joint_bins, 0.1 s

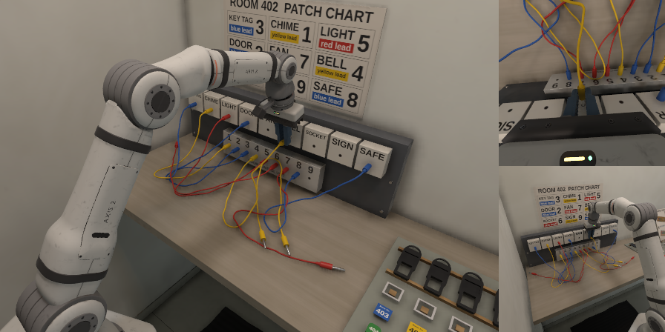R joints 25 28 73 1 66 -3, 648 -265 172, 23 -9 -97, 37 93 0, 13. Torso joints 361. Camera -184 -403 608, 81 23 -53, 29 -96 2

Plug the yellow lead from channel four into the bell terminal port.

128 130 125 128 129 128 0 128
